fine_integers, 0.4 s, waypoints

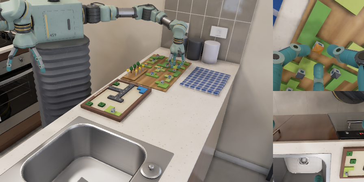R 424 -222 234, 0 0 -100, 0 100 0, 142, tips 0 -82 147, 71 41 147, -71 41 147. L 364 648 54, 0 0 -100, 3 -100 0, 32, tips 0 24 147, 20 -12 147, -21 -12 146. Base. Camera 1512 -333 694, -74 45 -49, 50 87 5
42396,-22215,23355,4,-31391,8,14210,0,-8184,14667,7070,4081,14674,-7070,4080,14674,36368,64847,5388,31400,544,10,3186,0,2434,14652,2031,-1206,14651,-2066,-1190,14647,0,0,0

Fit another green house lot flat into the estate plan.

42374,-22191,23372,5,-31394,13,14210,0,-8180,14669,7067,4080,14675,-7068,4079,14675,36475,64640,5400,31406,539,15,3157,0,2404,14680,2036,-1250,14644,-2030,-1204,14661,-2,6,-3
